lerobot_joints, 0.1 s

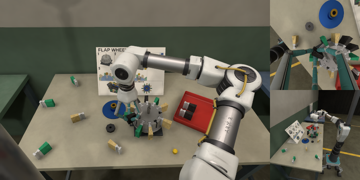R joints 113 39 -97 110 -77 91 -49, 448 -88 139, 2 -3 -100, 48 -88 4, 16, tips 0 -14 198, 13 7 199, -13 7 199. Torso joints 295. Base. Camera -2 -86 752, 72 -4 -69, -5 -100 1
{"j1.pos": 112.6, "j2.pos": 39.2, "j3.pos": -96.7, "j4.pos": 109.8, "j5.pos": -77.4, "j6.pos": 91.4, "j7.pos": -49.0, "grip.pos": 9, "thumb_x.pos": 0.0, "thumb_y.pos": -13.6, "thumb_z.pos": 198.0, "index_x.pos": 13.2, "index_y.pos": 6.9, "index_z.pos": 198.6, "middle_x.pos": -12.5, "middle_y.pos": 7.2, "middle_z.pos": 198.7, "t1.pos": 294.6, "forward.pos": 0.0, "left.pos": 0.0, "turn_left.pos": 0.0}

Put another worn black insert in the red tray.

{"j1.pos": 116.0, "j2.pos": 40.5, "j3.pos": -95.1, "j4.pos": 108.0, "j5.pos": -73.8, "j6.pos": 94.8, "j7.pos": -53.1, "grip.pos": 0, "thumb_x.pos": 0.0, "thumb_y.pos": -2.9, "thumb_z.pos": 194.9, "index_x.pos": -2.9, "index_y.pos": -1.2, "index_z.pos": 192.4, "middle_x.pos": 3.6, "middle_y.pos": -1.6, "middle_z.pos": 192.4, "t1.pos": 295.5, "forward.pos": 0.0, "left.pos": 0.0, "turn_left.pos": 0.0}
